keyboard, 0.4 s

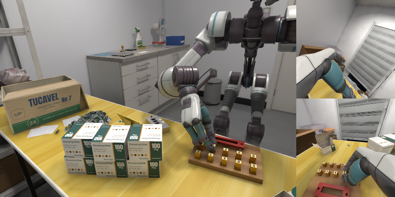R 182 349 475, 47 83 -30, -57 2 -82, 0, tips 21 43 153, 24 73 154, 9 54 88. L 405 -71 551, -81 44 -39, -36 15 92, 119, tips 21 14 152, 30 -130 154, 6 -130 154. Camera 396, -2 37 93, 100 5 0

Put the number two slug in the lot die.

R> a23 r35 w27 k3 e5 l1 middle 0 0 -5
